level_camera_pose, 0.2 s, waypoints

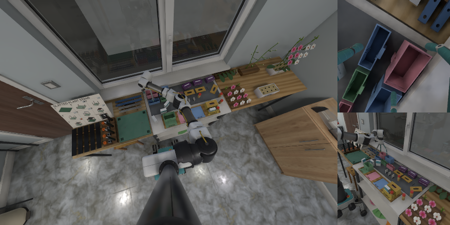R -186 1073 623, 0 100 0, -28 0 96, 152, tips 0 -81 199, 72 42 199, -72 41 200. Base. Camera 1929, 0 93 36, 100 0 0
R453768406500600500472500596152t500500500i500500500m500500500 B500500500

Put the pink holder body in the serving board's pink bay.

R453773406500600500472500596152t500500501m499500500
